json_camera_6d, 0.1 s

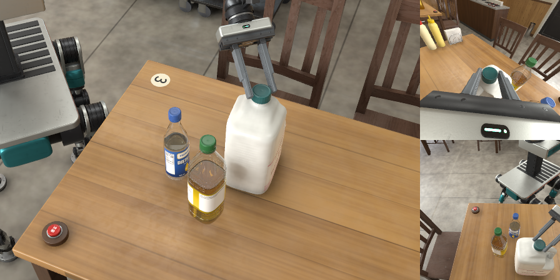R 119 -116 1313, 26 96 -13, -95 22 -21, 48. Camera 1205, 2 -65 -76
{"arm": {"position": [0.119, -0.116, 1.313], "rotation": [0.177, -0.176, -0.968, -0.950, 0.225, -0.215], "gripper": 0.048}}

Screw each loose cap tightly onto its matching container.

{"arm": {"position": [0.118, -0.112, 1.315], "rotation": [0.178, -0.168, -0.970, -0.953, 0.218, -0.213], "gripper": 0.060}}
